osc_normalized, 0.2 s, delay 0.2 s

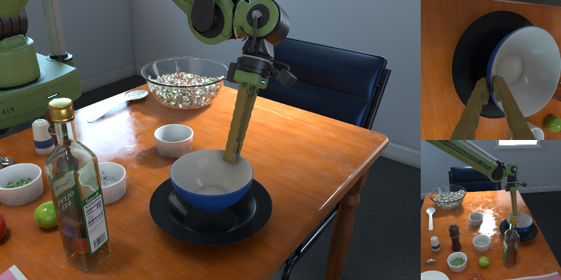R 871 21 113, 6 -44 -90, 15 -88 44, 2. Camera 1268 -532 523, -55 68 -49, 77 63 0

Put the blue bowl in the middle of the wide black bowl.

[-0.003, -0.003, -0.079, -0.008, 0.002, 0.000, 1.00]
